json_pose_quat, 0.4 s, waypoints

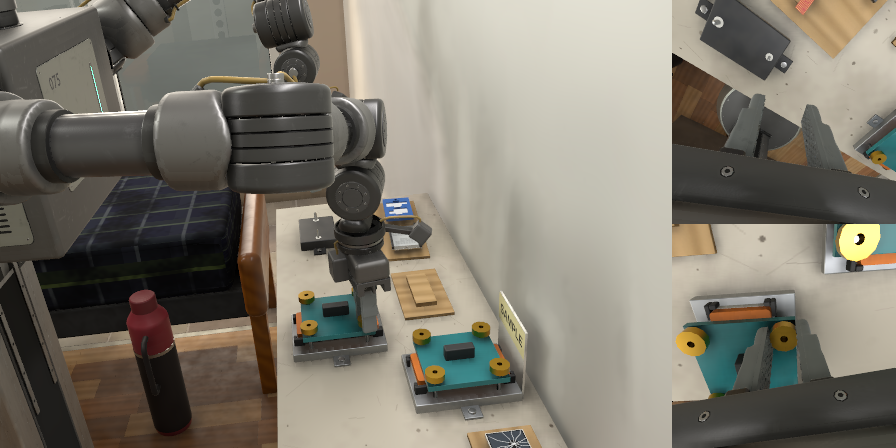R 516 -128 56, 0 0 -100, 22 -98 0, 23. L 441 180 152, 0 0 -100, 42 -91 0, 36. Camera 491 -902 592, -1 90 -44, 100 -3 -8
{"right": {"position": [0.516, -0.128, 0.056], "rotation": [0.000, -0.994, -0.109, -0.002], "gripper": 0.023}, "left": {"position": [0.441, 0.180, 0.152], "rotation": [0.002, 0.977, 0.214, 0.002], "gripper": 0.036}}

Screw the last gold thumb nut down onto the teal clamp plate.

{"right": {"position": [0.515, -0.130, 0.055], "gripper": 0.038}, "left": {"position": [0.441, 0.179, 0.152]}}
